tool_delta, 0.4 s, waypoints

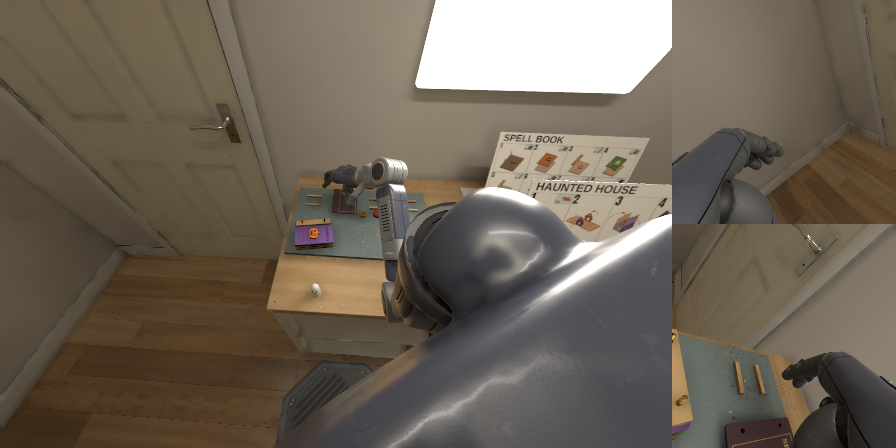R 11 523 537, -9 97 23, -74 -22 63, 96, tips 15 -11 123, 24 105 125, 6 105 125, -10 40 66, -21 39 60. L -479 328 -125, -14 93 34, 91 25 -32, 96, tips 15 12 123, 21 -106 124, 4 -106 125, -13 -107 122, -28 -104 102. Base. Head -41 52. Camera 627, 0 79 62, 100 0 0

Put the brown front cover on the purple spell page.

R460505534516514443500t500499500i499501500m500500500r500499500l500500500 L500500500500500500500 B500500500 E504500
